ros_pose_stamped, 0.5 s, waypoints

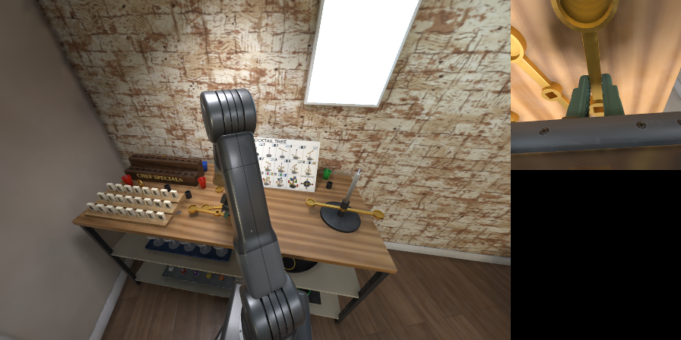R 442 233 832, 2 31 -95, -100 7 0, 13. Base. Head 9 36. Camera -82 15 1487, 80 12 -58, 15 -99 0
pose: {position: {x: 0.4416, y: 0.2332, z: 0.8317}, orientation: {x: -0.672, y: 0.724, z: 0.108, w: 0.113}}
gripper: {position: 0.0135}
base: {forward: 0.0000, left: 0.0000, turn_left: 0.000}
head: {pan: 0.149, tilt: 0.620}

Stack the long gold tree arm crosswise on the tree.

pose: {position: {x: 0.4620, y: 0.0689, z: 0.9254}, orientation: {x: -0.468, y: 0.870, z: 0.075, w: 0.136}}
gripper: {position: 0.0003}
